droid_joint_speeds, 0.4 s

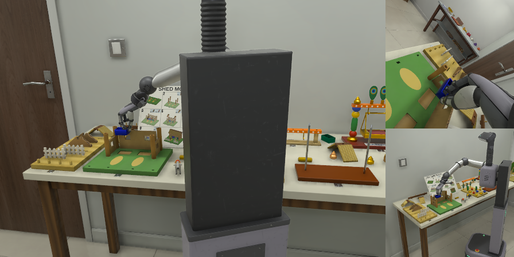R joints 104 -4 64 76 -78 -32 14, 476 237 901, 0 0 -100, 42 91 0, 0, tips 13 34 105, 20 46 106, 6 46 106, -8 35 51. Torso joints 750. Base. Camera -762 247 1296, 93 -21 -32, -23 -97 -3

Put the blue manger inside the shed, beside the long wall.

[-0.23, -0.11, -0.19, -0.15, -0.14, 0.21, 0.06, 1.00, 0.000, 0.000, 0.000, 0.000, 0.000, 0.000, 0.000, 0.000, 0.000, 0.000, 0.000, 0.000, 0.000, 0.000, 0.000, 0.000]
